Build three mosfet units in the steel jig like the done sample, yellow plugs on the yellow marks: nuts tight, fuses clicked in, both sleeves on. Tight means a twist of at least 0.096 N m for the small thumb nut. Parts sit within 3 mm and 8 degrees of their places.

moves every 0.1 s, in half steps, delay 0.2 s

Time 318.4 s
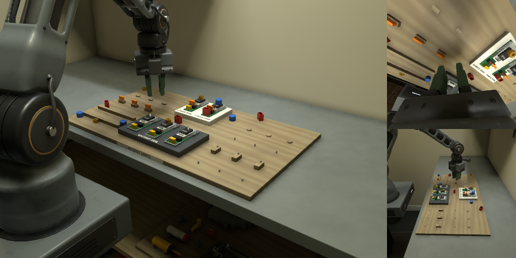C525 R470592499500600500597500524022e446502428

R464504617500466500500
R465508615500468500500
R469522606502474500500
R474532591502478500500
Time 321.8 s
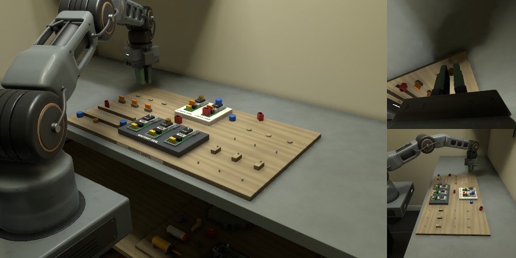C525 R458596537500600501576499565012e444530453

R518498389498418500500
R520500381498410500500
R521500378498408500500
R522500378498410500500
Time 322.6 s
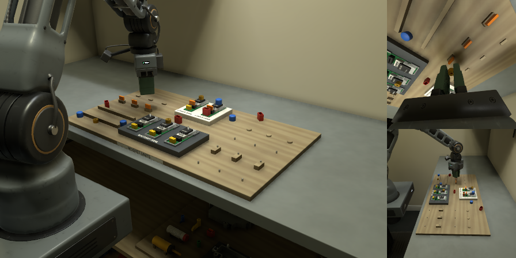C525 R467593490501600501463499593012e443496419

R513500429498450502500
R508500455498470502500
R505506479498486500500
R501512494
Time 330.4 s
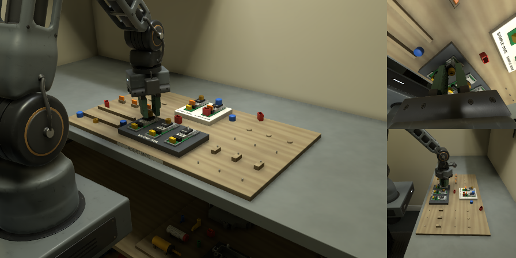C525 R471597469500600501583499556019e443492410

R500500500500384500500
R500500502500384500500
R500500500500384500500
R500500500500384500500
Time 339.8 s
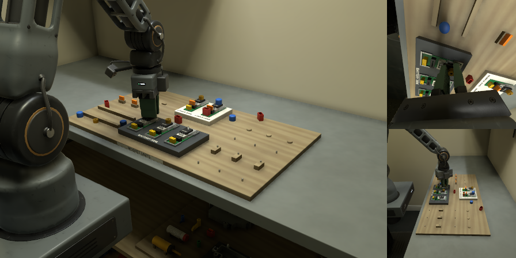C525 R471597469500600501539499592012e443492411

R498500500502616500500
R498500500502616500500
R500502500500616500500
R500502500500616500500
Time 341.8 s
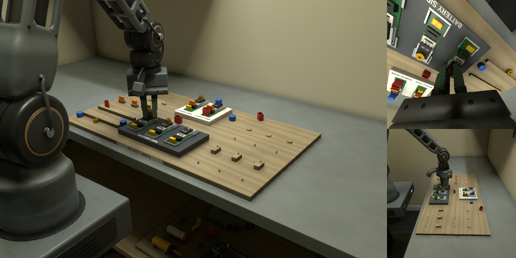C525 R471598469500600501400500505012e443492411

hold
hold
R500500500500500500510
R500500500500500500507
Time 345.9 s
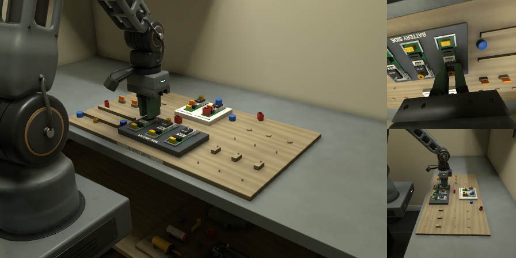C525 R471598469500600501421500561013e443492411

R500500500500530500500
R500500500500558500500
R500500500500586500500
R500500500500606500500
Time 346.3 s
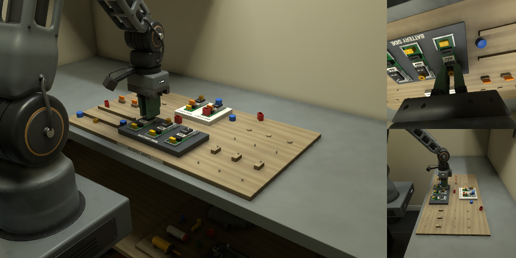C525 R471598469500600501432500573013e443492411

R500500498500614500500
R500500498500616500500
R500500500500616500500
R500500500500618500500
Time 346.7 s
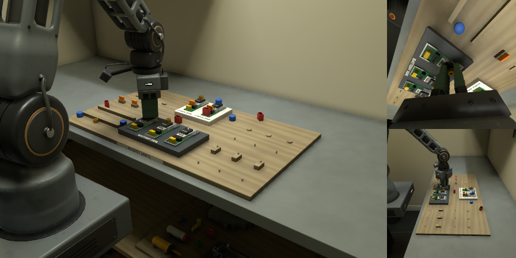C525 R471598469500600501505499600013e443492411

R500500500500616500500
R500500500500616500500
R500500500500616500500
R500500500500618500500
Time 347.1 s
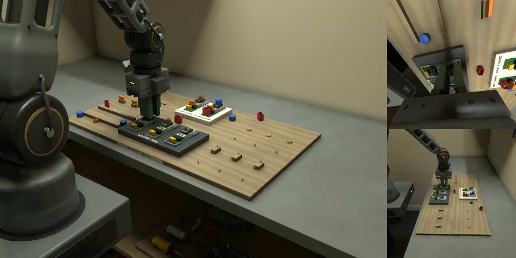C525 R471598469500600501581499559013e443492411

R498500500500616500500
R498500500500616500500
R500500500502616500500
R500500500502616500500
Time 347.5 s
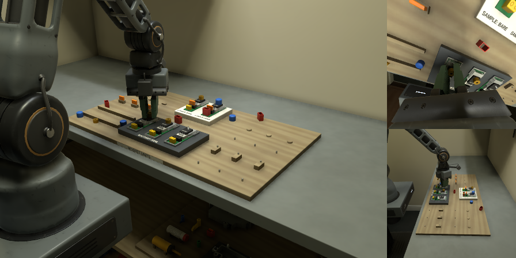C525 R471598469500600501596500473013e443492411

R500500502500616500500
R500500502500616500500
R500500500500616500500
R500500500500616500500
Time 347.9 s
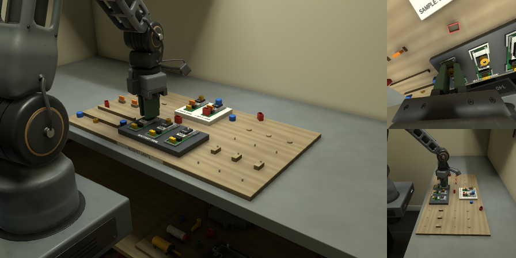C525 R471598469501600501540501408013e443492411

R500500502500616500500
R500500502502616500500
R502500500502616500500
R502500500500616500500
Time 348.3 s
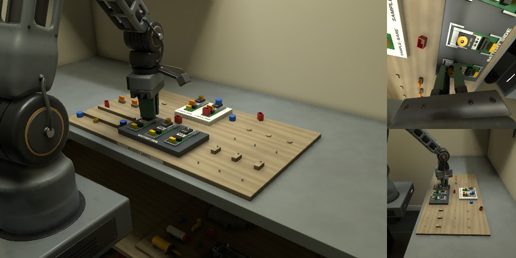C525 R471598469501600501454501411013e443492411

R500500500500616500500
R500500500500614498500
R500500500500596500500
R500500500500572500500
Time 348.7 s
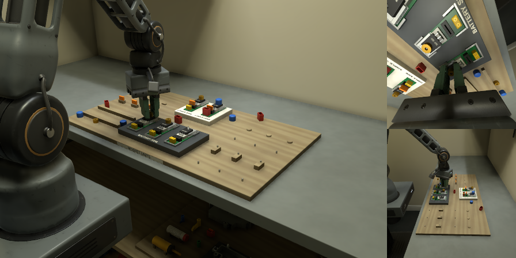C525 R471598469501600501402501479013e443492411

R502500500500540500500
hold
R500500500
hold
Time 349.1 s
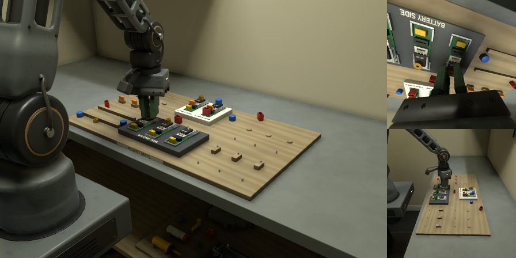C525 R471598469500600500403500524013e443493411

R500500500500500500510
R500500500500500500507
hold
hold
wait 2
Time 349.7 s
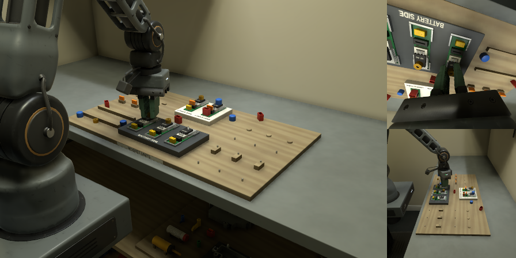C525 R471598469501600500403500524020e443493411

R500500500500494500500
R500500500500470500500
R500500500500442500500
R500500500500414500500
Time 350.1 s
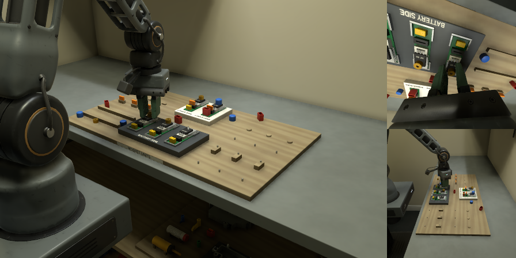C525 R471598469501600501401500514020e443493411

R500500500500392500500
R500500500500384500500
R498500500500384500500
R498500500500386500500
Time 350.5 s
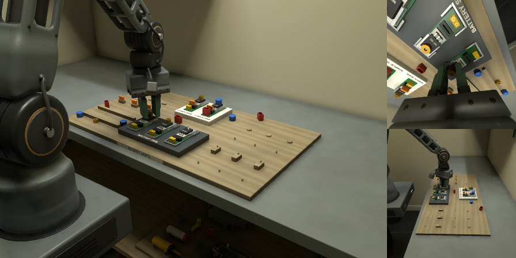C525 R471598469501600501419501441020e443492411

R500498500500384500500
R500498498500384500500
R500500498500384500500
R500500500500384500500
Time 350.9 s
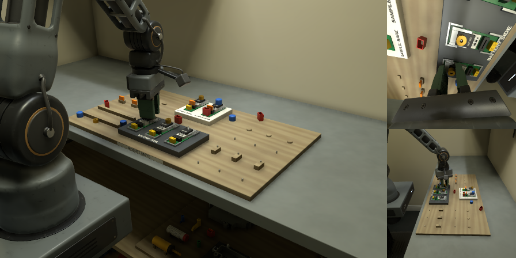C525 R471598469501600501483501401020e443492411

R500500500500384500500
R500500500500384500500
R500500498498384500500
R502500498498384498500
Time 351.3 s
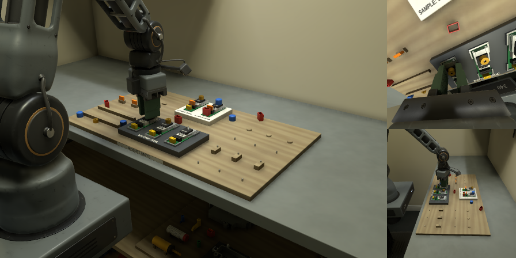C525 R471598469500600502574501432020e443492410

R502500500500384500500
R500500500500384500500
R500500500500384500500
R500500500500384500500
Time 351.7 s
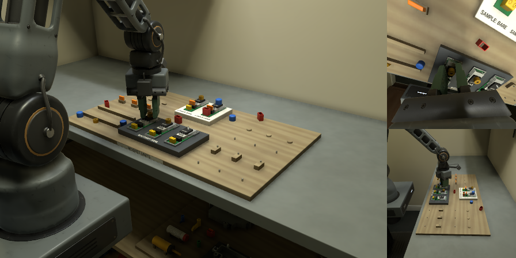C525 R471598469500600501599499515020e443492411

R502500500500384500500
R502500500500384500500
R500500500500384500500
R500500500500384500500
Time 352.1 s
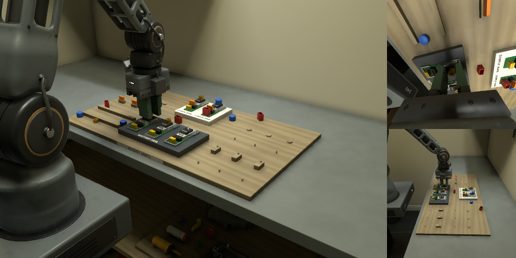C525 R471598469500600501551499586020e443492411

R500500500500384498500
R500500500500384498500
R500498500498386500500
R500500502498404500500
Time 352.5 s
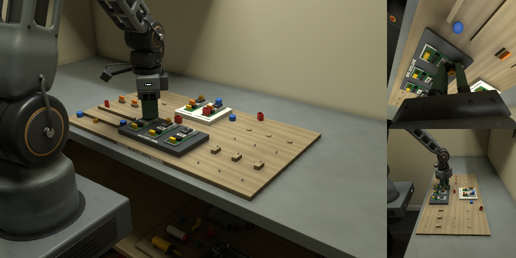C525 R471598469500600501476499597020e443492411

R500500502500428500480
R500500500500462500500
R500500500500488500500
R500500500
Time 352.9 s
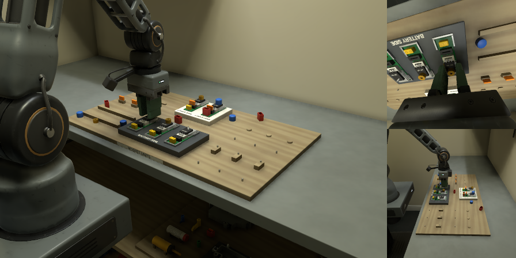C525 R471598469501600500422500562020e443492411

hold
hold
R500500500500504500500
R500500500500526500500
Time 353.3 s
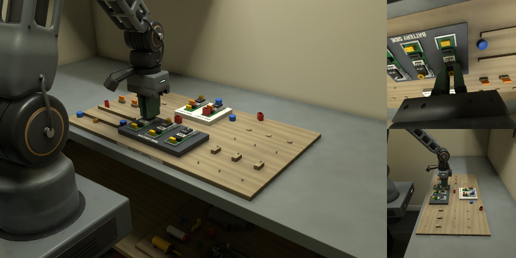C525 R471598469501600500421500561012e443492411

R500500500500552500500
R500500500500574500500
R500500498502592500500
R500500498502598500500
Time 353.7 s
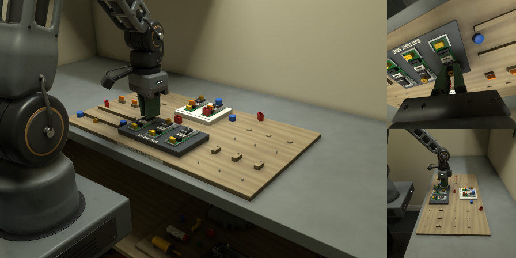C525 R471598469501600500448500585012e443492411

R500502500500600500500
R500502500500600500500
R500500500500600500500
R500500500500600500500
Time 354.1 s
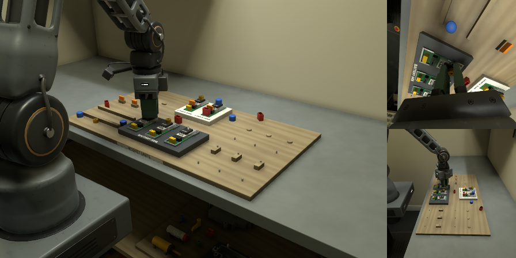C525 R471598469501600501521499598012e443492411

R500500500500600500500
R500500500502602500500
R498500500502598500500
R498500500500584500500
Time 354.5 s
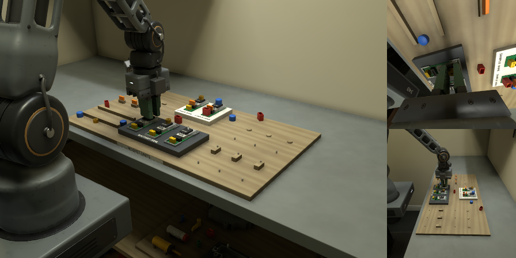C525 R471598469500600501583499556012e443492411

R500500500500564500500
R500500500500536500500
hold
hold
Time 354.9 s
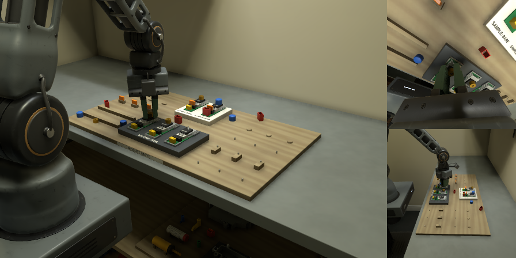C525 R471598469501600501599499512013e443492411

R500500500500522500500
R500500500500542500500
R500500500500530500500
hold
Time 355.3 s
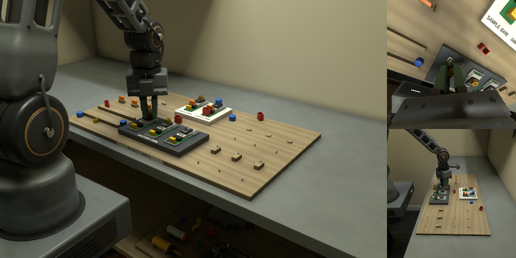C525 R471598469501600501600499495013e443492411

hold
R500500500500540500500
R500500500500572500500
R500500500500552500500
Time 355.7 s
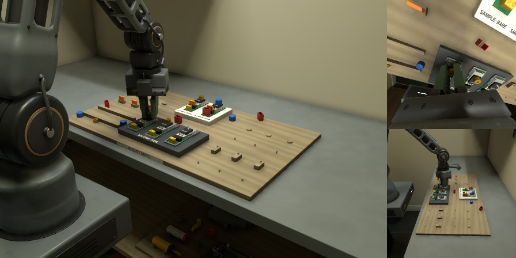C525 R471598469501600501598499479013e443492411

hold
hold
hold
R498500500502502500510
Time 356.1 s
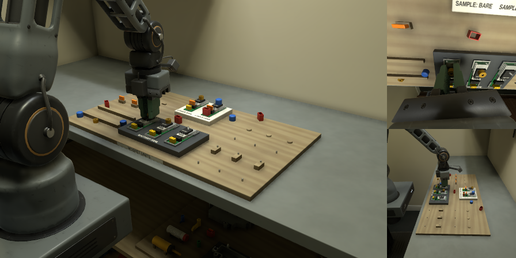C525 R471598469501600501591500458012e443492411

R498500500502502500507
R500500500500500500500
hold
hold
hold
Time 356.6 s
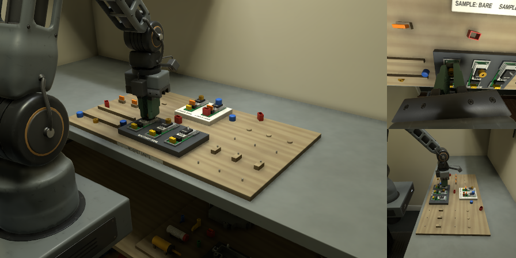C525 R471598469501600501591500458014e443492410

hold
hold
R500480500
R496462499
R485470503498502502500
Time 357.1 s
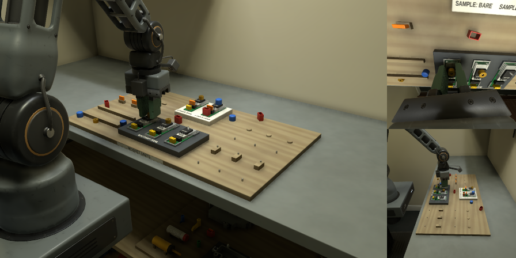C525 R471596469501600501591500458019e442492410

R468490507495504503503
R438500513490508506500
R410500517488510510500
R397500521486512509500
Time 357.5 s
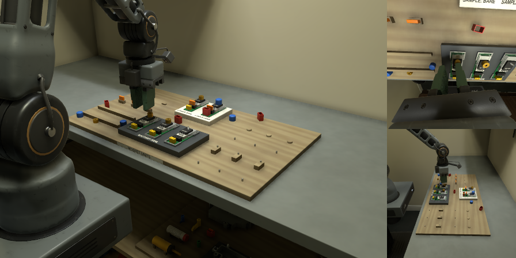C525 R463592470498600497589500454019e440491409

R395502522486514509500
R404516520486514509500
R417530517488512508500
R440528512493508505500
